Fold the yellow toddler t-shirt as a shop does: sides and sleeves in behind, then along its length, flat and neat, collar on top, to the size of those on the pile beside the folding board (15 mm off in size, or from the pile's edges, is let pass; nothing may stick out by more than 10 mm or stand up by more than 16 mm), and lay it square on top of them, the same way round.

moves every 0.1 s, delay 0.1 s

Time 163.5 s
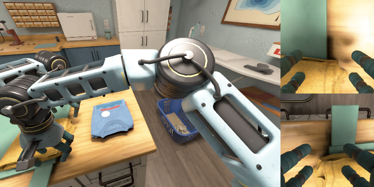C537 R438587288480598494407479470044t518470631i519530631m481530631r481470631e524523298 L423587332481598494593520530067t518542631i519458631m481458631r481542631e406536263

R512499475495500517500e528469493 L495496505495500517500
R513499472494500517500e527469489 L494496506495500517500
R513500472494500517500e525473488 L494497506495500517500
R512500473494500517500e522477489 L494497506496500517500
R510500476495500517500e520483492 L496498505496500516500
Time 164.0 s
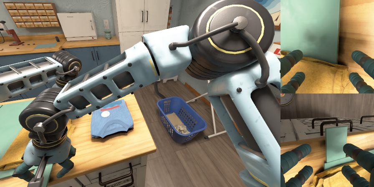C537 R442587278458590487414456472044t518470631i519530631m481530631r481470631e535511295 L420586334460591487586542528067t518542631i519458631m481458631r481542631e415534269

R508500479495500516500e516487494 L496499504496500516500
R505502484496500514500e511492495 L497500503496500515500
R503504487496500512500e506495497 L498501502496501514500
R502509490497500510500e501499499 L499502501496501513500
R502512491497500509500e497501500 L499502501497500512500
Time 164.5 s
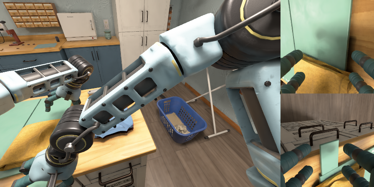C537 R444588270441579482425439476044t518470631i519530631m481530631r481470631e540505292 L417586336442580481576561524067t518542631i519458631m481458631r481542631e423536273

R501515492497500508500e494503500 L499503501497500512500
R501517493497500508500e492505502 L500505501497500512500
R500518494498500508500 L500506500497500512500
R499518495498500509500 L500507500497500512500
R499516495498500509500 L500507499497500511500
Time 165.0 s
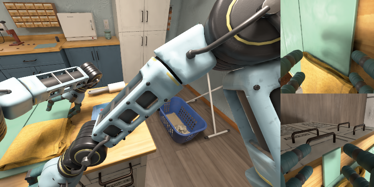C537 R444594268433571478432429479044t518470631i519530631m481530631r481470631e538505291 L416588336430568477565573521067t518542631i519458631m481458631r481542631e430539276

R498512495498500508500 L500508499497500511500
R496508495498500506500e494511509
R494505495e494510507 L501503499498501505500
R493503495e493508505
R491502495e492506502 L501500499
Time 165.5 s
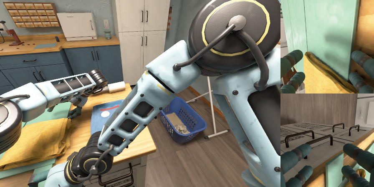C537 R442598266427564476439423481044t518470631i519530631m481530631r481470631e535509293 L416590336423559475556581518067t518542631i519458631m481458631r481542631e434542278

R490501495e492505501 L501499499500500500500
R489501495e491506500
R487500495e490506499
R487500496e490506499
R490500497e493505500
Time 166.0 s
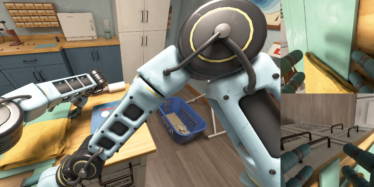C537 R437599264427564476439423481044t518470631i519530631m481530631r481470631e531511293 L416590336423559475556581518067t518542631i519458631m481458631r481542631e435543279

Re496503501
hold
hold
hold
R501498499
R501496499
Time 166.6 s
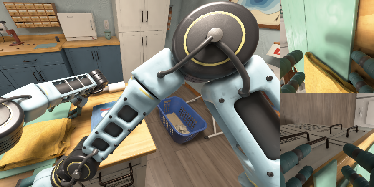C537 R435599264427564476439423481044t518470631i519530631m481530631r481470631e529512293 L416590336423559475556581518067t518542631i519458631m481458631r481542631e435543279

R501494499
R501493499
R501493499
R500493499
R500493499
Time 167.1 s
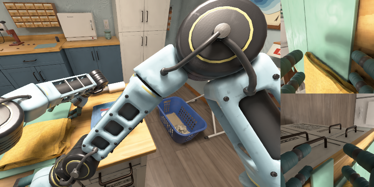C537 R435597264427564476439423481044t518470631i519530631m481530631r481470631e530510292 L416590336423559475556581518067t518542631i519458631m481458631r481542631e435543279

R500493500
R500493500
R500493499
R500493499r500502499
R500493499
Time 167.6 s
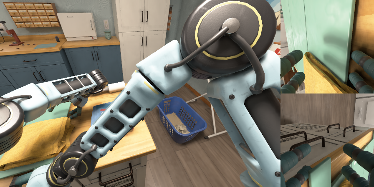C537 R435594264427564476439423481044t518470631i519530631m481530631r481468631e531509292 L416590336423559475556581518067t518542631i519458631m481458631r481542631e435543279

R500493499r500503499
R500493499
R500493499r500503500
R500493499r500503500
R500493499
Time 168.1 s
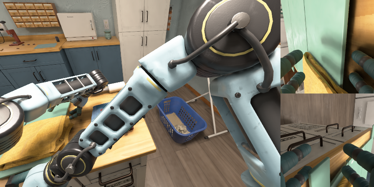C537 R435592264427564476439423481044t518470631i519530631m481530631r481469631e532508291 L416590336423559475556581518067t518542631i519458631m481458631r481542631e435543279

R500493499r500503500
hold
Rr500503500
hold
hold
hold
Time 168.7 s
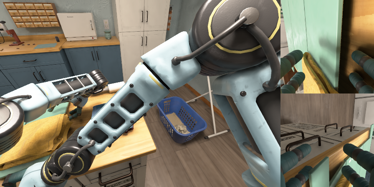C537 R435590264427564476439423481044t518470631i519530631m481530631r481470631e533507291 L416590336423559475556581518067t518542631i519458631m481458631r481542631e435543279

hold
R500500499
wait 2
R500498499r500501500
R499496498 L500500498
R499495498
R499494498 L500500497
R499494499 L500500497
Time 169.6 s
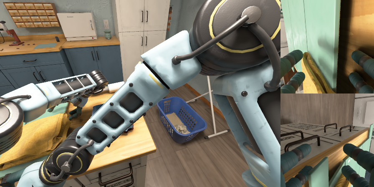C537 R434589264427564476439423481044t518470631i519530631m481530631r481470631e533507291 L416590336423559475556581518067t518542631i519458631m481458631r481542631e435543279

R500494499 L500500497
R500496499 L500500497
L500500496
L500499495
L501499495
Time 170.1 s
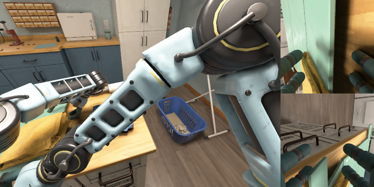C537 R434588263427564476439423481044t518470631i519530631m481530631r481470631e534507290 L416591335423559475556581518067t518542631i519458631m481458631r481542631e434542278

Rr500501499 L502499494
L502499493
L502499491
Rr500501500 L503499490
L503499488
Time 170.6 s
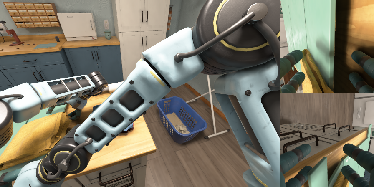C537 R434588263427564476439423481044t518470631i519530631m481530631r481470631e534507290 L417590333423559475556581518067t518542631i519458631m481458631r481542631e432541277

L504499487
L504500486
L505499485
L506499484e495491496
L506499484e497488495
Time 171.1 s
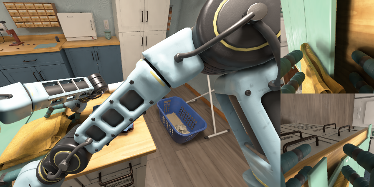C537 R434588264427564476439423481044t518470631i519530631m481530631r481470631e534507290 L418590328423559475556581518067t518542631i519458631m481458631r481542631e428538276

L506499483e498487495
Rr500502500 L506499483e498488495
L504499487
hold
hold
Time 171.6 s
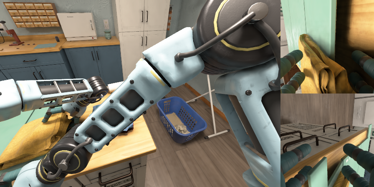C537 R434588264427564476439423481044t518470631i519530631m481530631r481470631e534506291 L420590322423559476556581518067t518542631i519458631m481458631r481542631e426533274

L501500498
hold
Rr500502500
L500499499
L497499498
L494499497
L492499496
Rr500502500 L492499496
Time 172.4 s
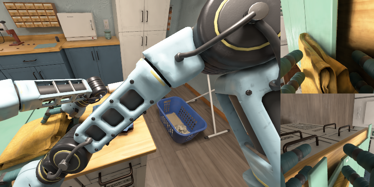C537 R434587264427564476439423481044t518470631i519530631m481530631r481470631e534506290 L419590322423559475556581518067t518542631i519458631m481458631r481542631e425532273

L493499497
L494498497
L496497498
hold
L500495499
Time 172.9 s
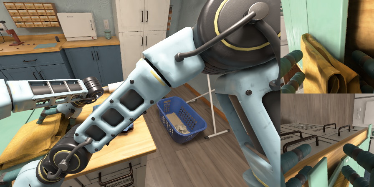C537 R434587264427564476439423481044t518470631i519530631m481530631r481470631e534506290 L417590321423559475556581518067t518542631i519458631m481458631r481542631e423532272

L501494499
L501492499
L500492499
L500491499
Rr500502499 L501491499
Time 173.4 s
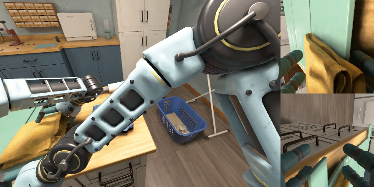C537 R434587264427564476439423481044t518470631i519530631m481530631r481470631e534506290 L416588321423559475556581518067t518542631i519458631m481458631r481542631e423531271

R501502499 L501492499
R502504499
R502505499
R503505500t500498500i500502500m500502500r500499500
R504505500r500498500
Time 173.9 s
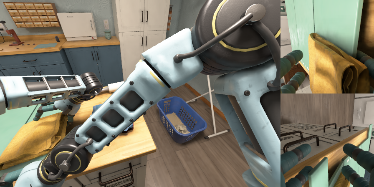C537 R434588264427564476439423481044t518470631i519530631m481530631r481471631e534507291 L416585321423559475556581518068t518542631i519458631m481458631r481542631e423530271

R505504500t500495500i500505500m500506500r500493501
R506502501500500501500t500485500i500515500m500515500r500484501
R507501502500500502500
R509500504499500503500m500511500r500489500
R511500504499500504500
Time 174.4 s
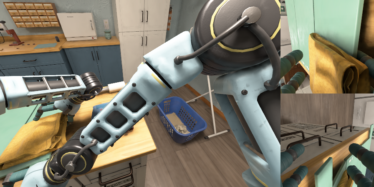C537 R436590264426563476440422481067t518457632i519541631m481541631r481459632e535507292 L416585321423559475556581518068t518542631i519458631m481458631r481542631e423529271

R511499504499500504500
R510499504499500504500
R507499504
R504499504 Lt501500500r500499500
R502499506
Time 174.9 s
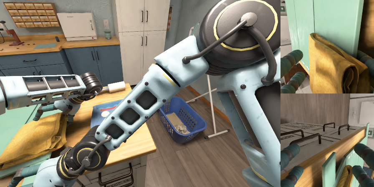C537 R439590266423559475444419482076t518454631i519546631m481546631r481455631e539509296 L416585321423559475556581518068t518542631i519458631m481458631r481542631e423529271

R500499508
R498499510
R496499512 Lt500499500
R494499514
R493498515 Lt499499500
